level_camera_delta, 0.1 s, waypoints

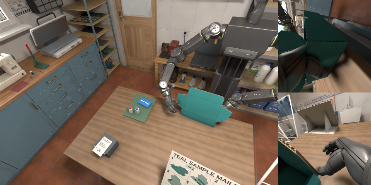R 210 872 668, 74 59 -33, -40 -1 -92, 47, tips 12 10 105, 17 70 105, 3 70 105, -11 70 102, -23 72 92. L 491 958 615, -26 77 -58, 91 0 -41, 4, tips 10 -30 103, 18 -46 104, 4 -48 104, -10 -50 101, -23 -49 92. Base. Camera 1832, -6 71 70, 100 9 0

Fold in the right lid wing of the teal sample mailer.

R525500521498507494501t500499500i500500500m500500500r500499500l500500500 L501509498499500501496t506472486i499513495m500504498r500501500l501503499 B500501500
